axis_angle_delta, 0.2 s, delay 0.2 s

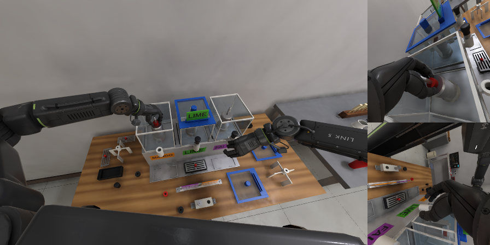R 377 -171 291, 38 36 -85, -67 74 2, 32, tips 12 17 105, 20 62 105, 5 61 105, -8 34 55, -18 33 50. L 482 166 307, -1 0 -100, -70 72 0, 21, tips 11 -21 104, 20 -54 105, 6 -55 105, -9 -36 47, -18 -35 43. Base. Head 5 52. Camera 128 5 770, 62 5 -79, 8 -100 0

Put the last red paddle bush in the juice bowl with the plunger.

right position: -4.2 8.2 -6.7; rotation: -0.48 0.58 -0.66 12.2; gripper: 3.2; thumb: 0.0 0.1 0.0; index: 0.0 0.0 0.0; middle: 0.0 0.0 0.0; ring: 0.0 0.0 0.0; little: 0.0 0.0 -0.1
left position: -0.1 0.2 5.5; rotation: -0.60 -0.58 0.55 0.5; gripper: 2.7; thumb: 0.0 0.2 0.0; index: -0.1 -0.4 0.0; middle: 0.0 -0.4 0.0; ring: 0.0 0.1 0.1; little: 0.1 0.1 0.1
base: 0.0 0.0 0.0
